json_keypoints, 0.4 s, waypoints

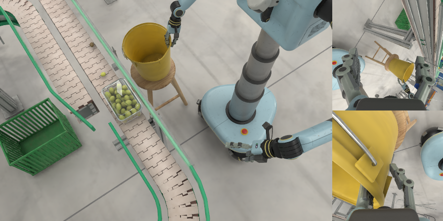R 239 -447 670, 34 12 -93, -86 44 -26, 10. L 400 293 910, 45 -50 -74, 49 -55 67, 104. Camera 760 459 2064, -18 -37 -91, -83 55 -6
{"right": {"points": [198.6, -461.2, 781.7, 252.1, -453.9, 673.5, 226.3, -440.6, 665.8]}, "left": {"points": [346.1, 352.9, 998.4, 430.7, 258.8, 951.2, 369.4, 327.1, 867.9]}}

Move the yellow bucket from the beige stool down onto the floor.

{"right": {"points": [206.0, -437.0, 796.2, 255.7, -416.2, 688.5, 236.9, -411.5, 682.6]}, "left": {"points": [345.9, 353.4, 998.5, 430.5, 259.3, 951.3, 369.2, 327.7, 868.0]}}
